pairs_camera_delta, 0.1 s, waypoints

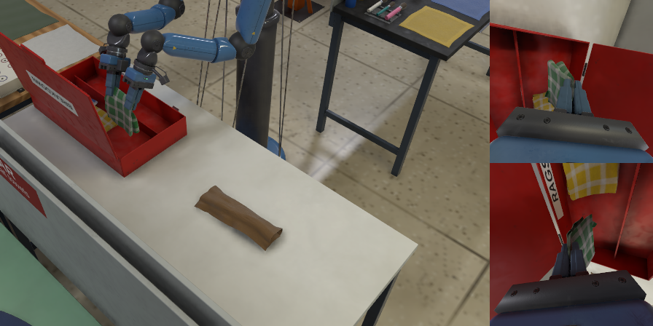R -451 -239 1748, -18 97 19, 55 -6 83, 7. L -377 -191 1703, -39 86 32, -56 6 -83, 8. Base. Camera 1305, 3 -69 -72

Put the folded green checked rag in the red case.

R: position x=-30 y=+37 z=-7 rotation rx=-1.1 ry=-1.2 rz=+0.8 grip=-3 | L: position x=-30 y=+37 z=-8 rotation rx=-1.0 ry=-1.1 rz=+1.1 grip=-8 | base forward=+0 left=-1 turn_left=+0.0
